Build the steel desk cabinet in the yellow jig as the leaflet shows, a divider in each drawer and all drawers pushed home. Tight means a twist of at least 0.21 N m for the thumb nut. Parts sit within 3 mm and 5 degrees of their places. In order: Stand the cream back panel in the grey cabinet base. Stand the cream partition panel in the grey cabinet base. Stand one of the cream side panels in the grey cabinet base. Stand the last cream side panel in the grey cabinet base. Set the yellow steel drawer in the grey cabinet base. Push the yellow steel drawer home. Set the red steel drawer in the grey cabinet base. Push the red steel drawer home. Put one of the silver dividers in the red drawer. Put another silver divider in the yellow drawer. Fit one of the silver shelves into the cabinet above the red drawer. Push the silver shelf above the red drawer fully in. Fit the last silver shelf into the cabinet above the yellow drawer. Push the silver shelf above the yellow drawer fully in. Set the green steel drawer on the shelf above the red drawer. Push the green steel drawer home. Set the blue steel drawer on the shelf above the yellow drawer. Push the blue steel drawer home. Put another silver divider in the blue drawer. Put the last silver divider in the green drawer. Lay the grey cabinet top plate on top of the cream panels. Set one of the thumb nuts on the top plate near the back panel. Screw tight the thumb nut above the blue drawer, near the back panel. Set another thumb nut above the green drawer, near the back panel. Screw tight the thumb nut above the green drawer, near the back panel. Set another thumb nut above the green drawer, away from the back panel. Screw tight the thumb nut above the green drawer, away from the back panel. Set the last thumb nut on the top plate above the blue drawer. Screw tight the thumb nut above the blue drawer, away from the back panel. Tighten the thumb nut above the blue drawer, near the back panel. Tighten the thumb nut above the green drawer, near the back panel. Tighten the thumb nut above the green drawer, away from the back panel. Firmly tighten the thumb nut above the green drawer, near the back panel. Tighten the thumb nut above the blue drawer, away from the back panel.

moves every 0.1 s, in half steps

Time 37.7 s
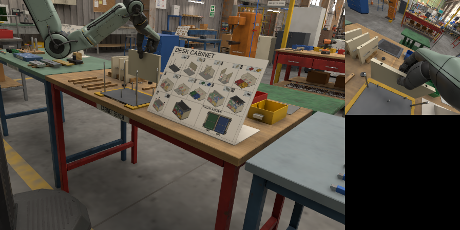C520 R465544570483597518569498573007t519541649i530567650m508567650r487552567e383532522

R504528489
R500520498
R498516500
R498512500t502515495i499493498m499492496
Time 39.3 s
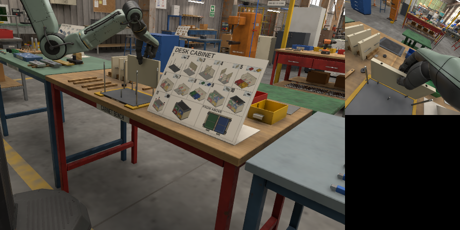C520 R464549569485597519567496574007t520541649i530568650m508567650r487552567e380533521

R498504498
R500506500
R500506500
R498506500
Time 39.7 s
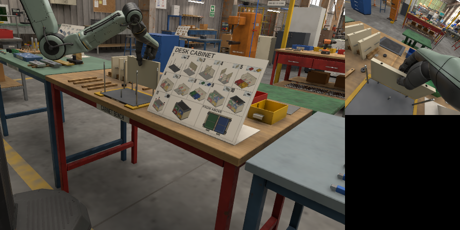C520 R464551569484597519567496574007t520541649i530568650m508567650r487552567e379533520

R498506498
R500506498
R500506500
R500506500
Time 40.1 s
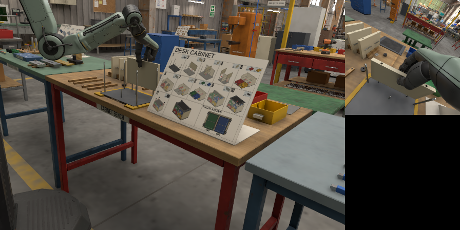C520 R464553569484597519567496574007t520541649i530568650m508567650r487552567e378533520

R500502500
hold
hold
R500516500
R500534500
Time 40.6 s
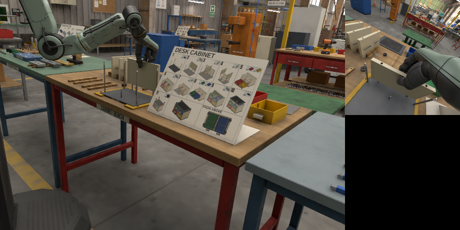C520 R464555569484597519567496574007t520541649i530568650m508567650r487552567e377534520

R500536500
R500528500
R500516500498500498500
hold
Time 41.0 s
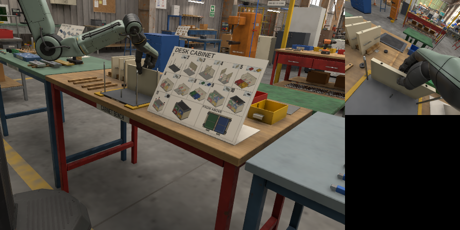C520 R464561569484597518567497574007t520541649i530568650m508567650r487552567e375534520

hold
R498500500t501511497i499494498m500494497
Rt500504499i500498499m500498499
Rt500499500i500501500m500501500
hold
R500500500i500501500m500501500
Rt500499500i500501500m500501500
Rt500497500i500503500m500503500
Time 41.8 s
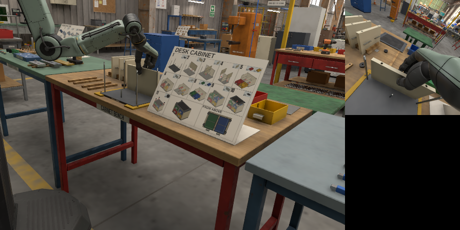C520 R464561569485597518567497574011t519539649i531570650m508569650r487552567e375534520

Rt500493500i500508500m500507500r500498503
Rt500492500i500510500m500510500r500497507
Rt500496500r500497508
Ri500503500r500499507
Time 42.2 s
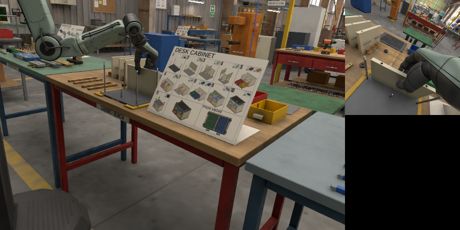C520 R464561569485597518567497574029t519532649i531579650m508579650r487549574e375534520

Rt500501500r500500505
Rr500500503
Rr500500502
hold
hold
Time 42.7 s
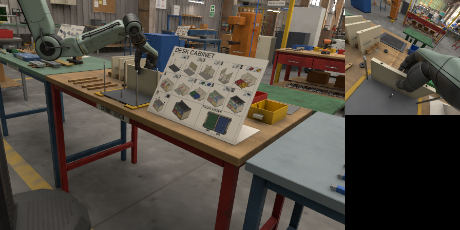C520 R464561569485597518567497574029t519533649i531580650m508580650r487549579e375534520

R500472500t500499500i500501500m500501500
R499442504500502500500
R491432528498514502500
R484436556496530503500
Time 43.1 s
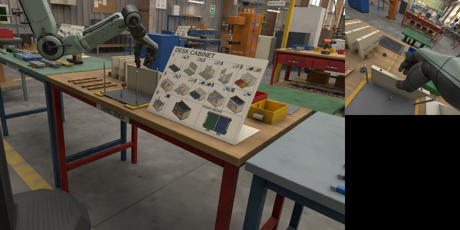C520 R463552571485597518570498571030t519532649i531581650m508581650r487549580e377534521

R477454578496540503500
R473472589496546503500
R471484589496546503500
R472488585498546502500
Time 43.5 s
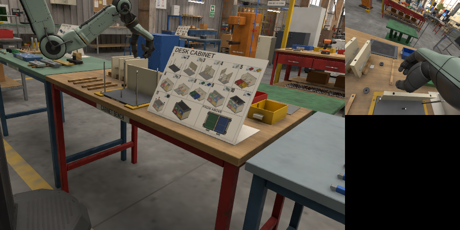C520 R458544590489598519590501544030t519532649i531581650m508581650r487549580e374534528

R472492585500546502500
R472494585500546502500
R470494587500548500500
R467496590500550500500
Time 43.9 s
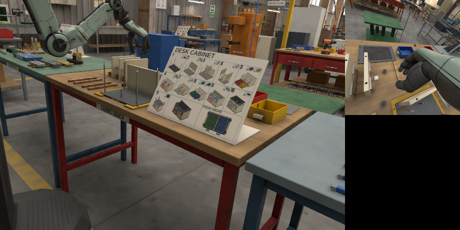C520 R452543609496598522600503508030t519532649i531581650m508581650r487549580e373532538

R465498592500552500500
R464498595500552498500
R464500595502552498500
R465502590502550498500
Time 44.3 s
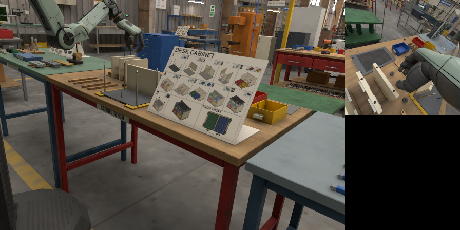C520 R444542630506597522595502468030t519532649i531581650m508581650r487549580e373526556

R467506584500548498500
R469512571499542496500
R473516562499536496500
R477524551499528496500
